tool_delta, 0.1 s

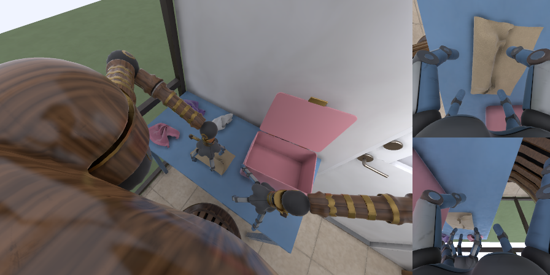R 199 787 145, -34 91 25, -93 -29 -21, 100, tips 0 -59 179, 146 0 157, 0 60 179, -145 0 159. L 10 823 375, 0 100 0, -26 0 96, 143, tips 0 86 179, 78 0 179, 0 -77 179, -77 0 179. Base. Head 35 58. Camera 1685, 0 85 53, 100 0 0

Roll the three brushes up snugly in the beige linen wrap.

R500500500500500500499t500500500i500500500m500500500r497500497 L500500503500500507487t500491500i493500500m500504500r504500500 B500500500 E499500
